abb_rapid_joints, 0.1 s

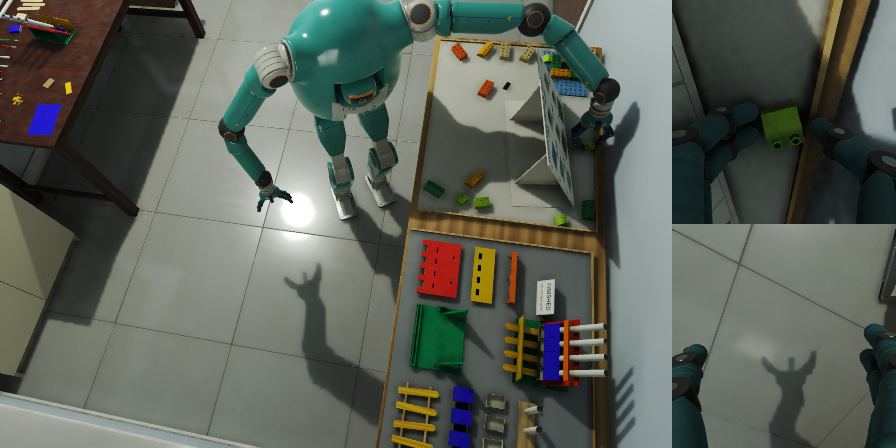R joints 8 44 -59 58 -150 17 131, 73 -418 340, 0 -1 -100, 1 100 -1, 126, tips 0 -75 146, 12 74 147, -12 74 147. L joints 91 87 -108 52 -53 55 38, 498 673 809, 14 6 -99, 44 89 12, 43, tips 0 31 145, 12 -29 147, -12 -29 147. Torso joints 426. Base. Camera 1157 -283 2304, -41 4 -91, 32 94 -10
T_ROB_R: MoveAbsJ [8.4,43.7,-59.3,58.5,-149.6,17.3,131.4], vmax, fine, tool0;
T_ROB_R: g_MoveTo 126.1;
T_ROB_R: Set_thumb [0.0,-74.9,145.6];
T_ROB_R: Set_index [11.5,73.7,146.7];
T_ROB_R: Set_middle [-11.5,73.7,146.7];
T_ROB_L: MoveAbsJ [90.8,87.2,-108.3,51.5,-53.3,55.0,37.6], vmax, fine, tool0;
T_ROB_L: g_MoveTo 42.9;
T_ROB_L: Set_thumb [0.0,30.7,145.4];
T_ROB_L: Set_index [11.5,-29.4,146.8];
T_ROB_L: Set_middle [-11.5,-29.2,146.7];
Set_torso [426.4];
Set_base [0.0,0.0,0.0];

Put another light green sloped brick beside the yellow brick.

T_ROB_R: Set_index [11.5,73.6,146.8];
T_ROB_R: Set_middle [-11.5,73.6,146.8];
T_ROB_L: MoveAbsJ [90.8,87.3,-108.3,51.6,-53.3,55.0,37.6], vmax, fine, tool0;
T_ROB_L: g_MoveTo 32.0;
T_ROB_L: Set_thumb [0.0,23.7,145.4];
T_ROB_L: Set_index [11.5,-29.1,146.7];
T_ROB_L: Set_middle [-11.5,-17.7,147.2];
